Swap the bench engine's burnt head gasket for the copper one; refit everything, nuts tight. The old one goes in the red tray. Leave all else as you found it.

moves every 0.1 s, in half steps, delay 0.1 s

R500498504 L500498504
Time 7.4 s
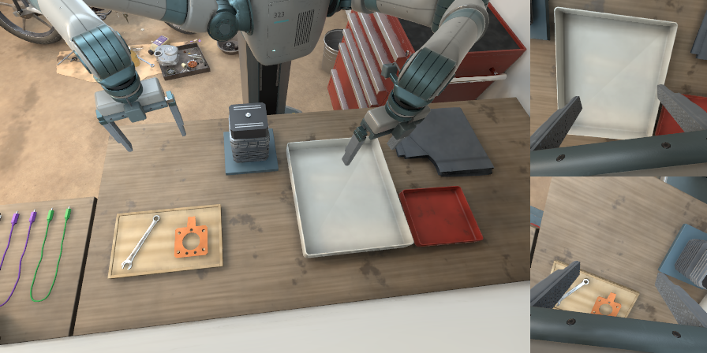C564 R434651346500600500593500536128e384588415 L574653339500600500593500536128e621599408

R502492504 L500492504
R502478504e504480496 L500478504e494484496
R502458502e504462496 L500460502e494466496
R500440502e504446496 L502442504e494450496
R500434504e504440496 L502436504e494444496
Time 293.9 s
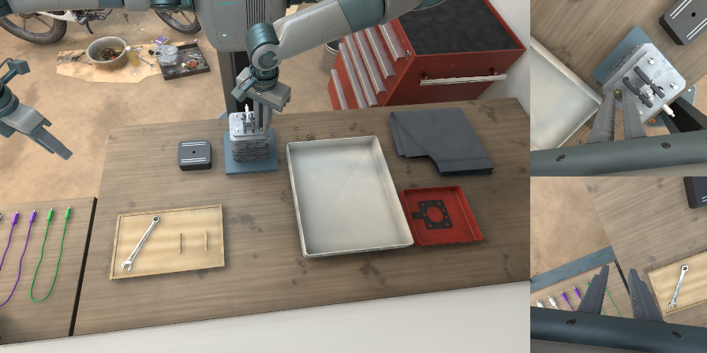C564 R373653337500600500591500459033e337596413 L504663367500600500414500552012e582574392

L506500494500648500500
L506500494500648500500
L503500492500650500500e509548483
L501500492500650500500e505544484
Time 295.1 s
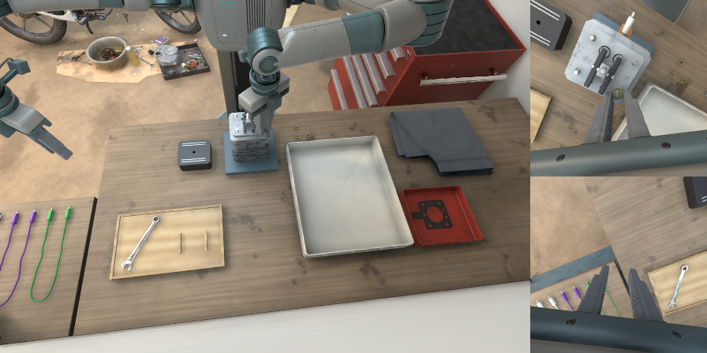C564 R374653337500600500591500459033e337596413 L504663364500600500573500569018e586589387

L503498512498352500500e493458515
L503498512500350500500e493458515
L501498512500350502500e489460513
L499498510500350502500e485458513
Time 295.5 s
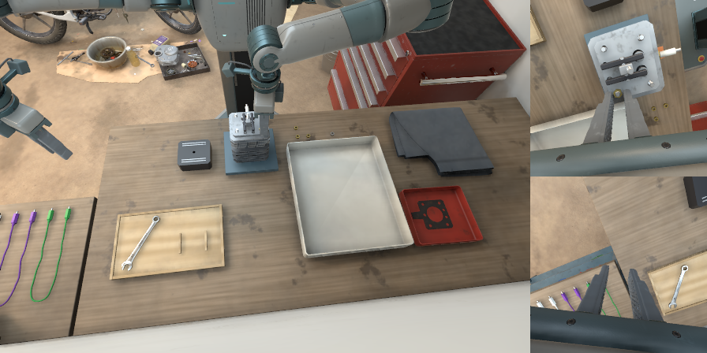C564 R374653337500600500591500459033e337596413 L505663365500600500504500600018e585582389

L497498510500350500500e481456513
L495498508500358500500e477456514
L497498508500398500500e483470509
L498498504498450500482
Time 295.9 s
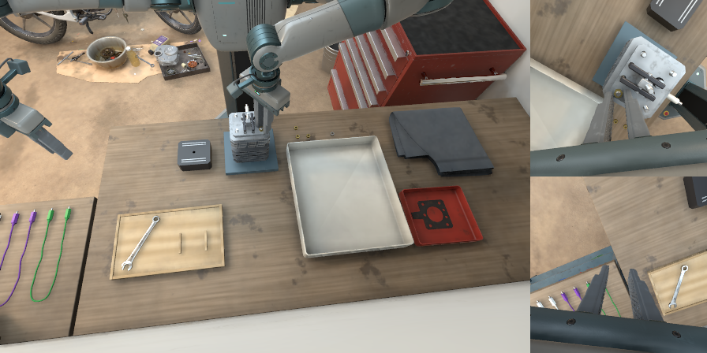C564 R374653337500600500591500459033e337596413 L504663367500600500422500562018e582574392

L504498502500524500500
L508498499500584500500
L508498495500626500500e519546483
L508498495500642500500e517548483
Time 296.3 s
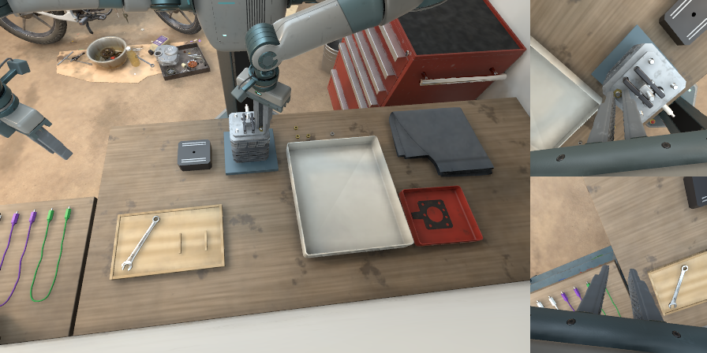C564 R374653337500600500591500459033e337596413 L504663367500600500419500558012e582574392

L506498494500648500500e515548483
L505498492500648500500
L503498492500650500500
L501498492500650500500e505544484
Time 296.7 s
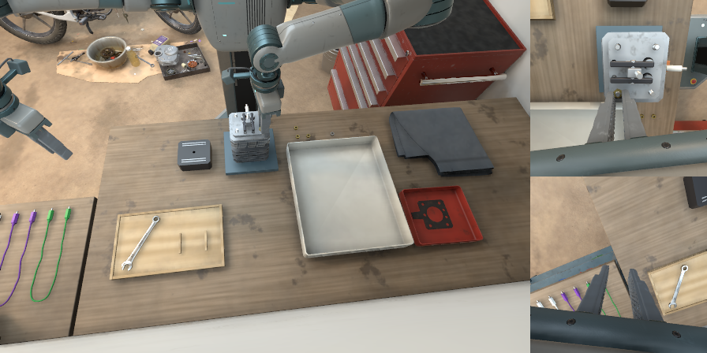C564 R374653337500600500591500459033e337596413 L504663366500600500475500597012e585582389

L499498492500650500500e501540484
L498498494500642500500e499536486
L498498496500602500500
L500498500500558500500
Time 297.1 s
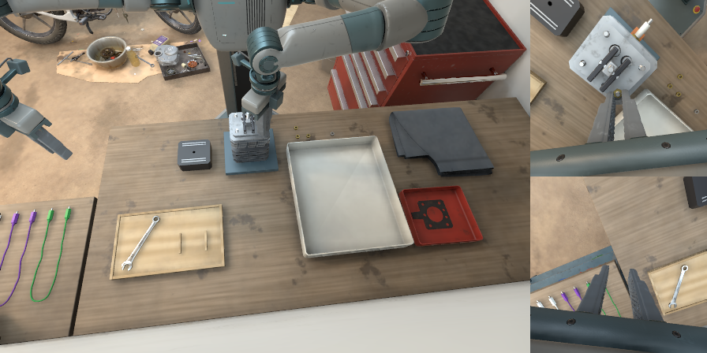C564 R373653337500600500591500459033e337596413 L504663364500600500563500577012e586588387

hold
L502498502
hold
hold
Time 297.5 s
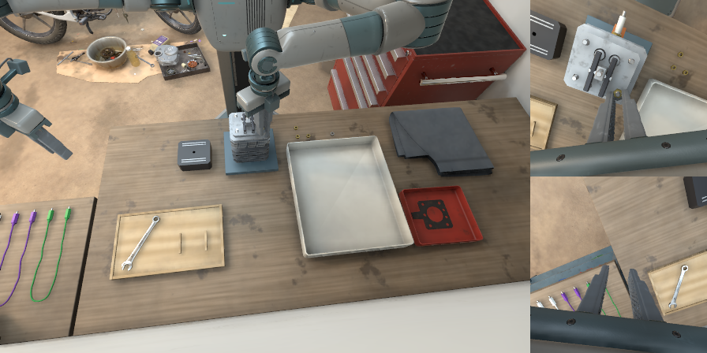C564 R374653337500600500591500459033e337596413 L504663364500600500581500559012e586590386

L504498504500452500510
L507498508498406500506
L507498510498368500500e499466512
L505498512498356500500e497460514
